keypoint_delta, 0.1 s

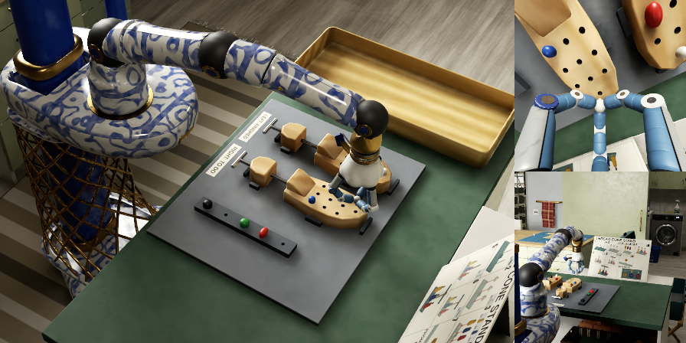R 235 1277 1109, 1 100 2, 100 -1 -4, 13, tips 0 -15 132, 13 7 132, -13 6 132. Base. Camera 1357, 1 73 68, 100 -1 0

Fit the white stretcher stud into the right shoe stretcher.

R501504499513500500487500501t500502499i497499498m502499499 B500500500
